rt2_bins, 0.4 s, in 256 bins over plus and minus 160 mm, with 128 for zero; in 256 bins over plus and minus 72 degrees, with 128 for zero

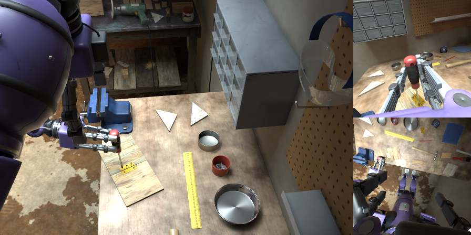R 412 5 623, 0 0 -100, 0 -100 0, 128. L 395 315 179, 97 -21 -16, -20 -98 5, 31. Camera 526 -418 1042, 8 68 -73, 99 -11 0

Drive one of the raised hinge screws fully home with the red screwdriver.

0 128 128 128 128 128 128 0 131 134 128 128 127 78 254
